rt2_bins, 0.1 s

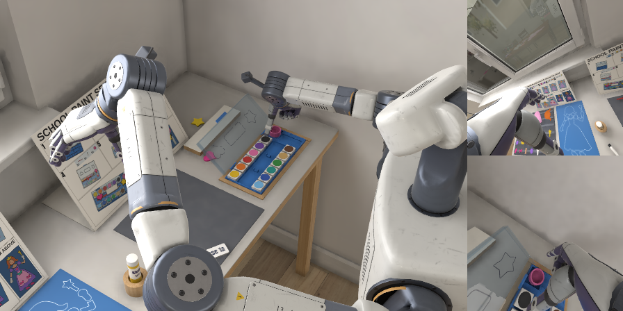R 400 -705 44, 14 6 -99, -33 -94 -11, 71, tips 15 -12 123, 15 104 124, 6 43 74, -10 40 66, -21 39 59. L 625 -10 518, 0 0 -100, -100 0 0, 96, tips 15 12 123, 21 -106 124, 4 -106 125, -13 -107 122, -28 -104 102. Base. Camera 204 746 1310, 16 -70 -69, -98 -21 -1

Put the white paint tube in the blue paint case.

0 128 128 128 128 128 128 67 128 128 128 128 128 128 128 128 128 128 128 128 128 128 128 128 128 128 128 128 128 0 128 128 128 128 128 128 128 128 128 128 128 128 128 128 128 128 128 128
